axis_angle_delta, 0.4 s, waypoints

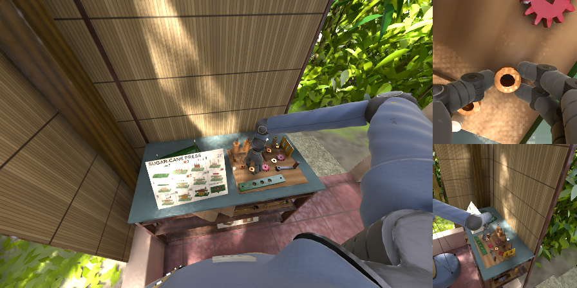R 639 -385 37, 0 -1 -100, -93 -36 0, 25, tips 0 -23 176, 15 24 178, -15 23 178. Base. Head -13 46. Camera 136 -26 872, 68 -15 -72, -22 -98 0

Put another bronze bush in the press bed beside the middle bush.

position: 2.0 2.7 4.1; gripper: 1.0; thumb: 0.0 1.2 -0.4; index: 0.0 -0.9 -0.3; middle: 0.0 -0.8 -0.3
base: 0.0 0.0 0.0
head: 0.1 0.0
